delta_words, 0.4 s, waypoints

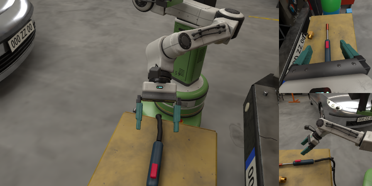R 55 447 398, -6 63 -77, -100 0 8, 94. Camera 1411, 1 63 77, 100 -1 0

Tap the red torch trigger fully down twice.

done
